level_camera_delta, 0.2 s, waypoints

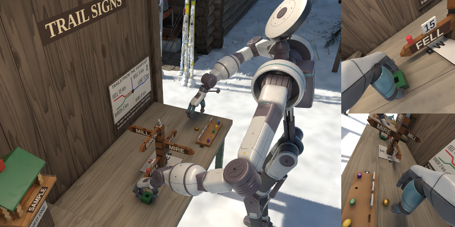R 145 1220 1800, 0 100 0, -83 0 -56, 61, tips 21 17 153, 30 98 154, 6 98 155. L -163 1322 1171, 0 100 0, 91 0 -42, 50, tips 22 -23 153, 30 -93 154, 6 -94 154. Base. Camera 1347, -2 56 83, 100 3 0

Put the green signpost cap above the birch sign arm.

R500500500500500500501t500500500i500500500 L501486500499500501486t502473494i500518496m500512497 B500500500
